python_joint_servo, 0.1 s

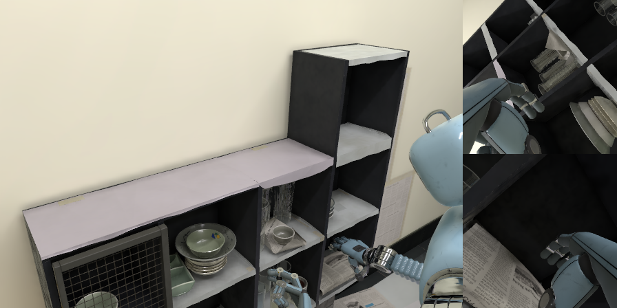R joints 2 22 11 100 -16 -43 33, 492 -462 117, 0 -27 -96, 89 -44 12, 108, tips 16 9 119, 25 170 118, 7 170 118, -12 170 113, -28 167 91. L joints -11 22 2 140 -93 22 33, 484 146 419, 96 26 5, -25 96 -13, 108, tips 16 -23 126, 26 -155 127, 7 -155 127, -10 -63 72, -21 -61 63. Torso joints 178. Camera 122 753 1091, 55 -73 -40, -79 -61 1
right.servo_j([0.027, 0.386, 0.197, 1.746, -0.271, -0.743, 0.584])
right.gripper.move(0.108)
right.move_thumb(0.016, 0.009, 0.119)
right.move_index(0.025, 0.170, 0.118)
right.move_middle(0.007, 0.170, 0.118)
right.move_ring(-0.012, 0.170, 0.113)
right.move_little(-0.028, 0.167, 0.091)
left.servo_j([-0.197, 0.379, 0.032, 2.437, -1.631, 0.378, 0.580])
left.gripper.move(0.108)
left.move_thumb(0.016, -0.023, 0.126)
left.move_index(0.026, -0.155, 0.127)
left.move_middle(0.007, -0.155, 0.127)
left.move_ring(-0.010, -0.063, 0.072)
left.move_little(-0.021, -0.061, 0.063)
torso.move(0.178)

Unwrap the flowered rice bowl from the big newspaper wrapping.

right.servo_j([0.166, 0.422, 0.184, 1.584, -0.236, -0.778, 0.558])
right.move_thumb(0.016, 0.009, 0.120)
right.move_ring(-0.011, 0.171, 0.113)
right.move_little(-0.029, 0.167, 0.091)
left.servo_j([-0.196, 0.379, 0.031, 2.435, -1.629, 0.378, 0.577])
left.move_little(-0.020, -0.061, 0.062)
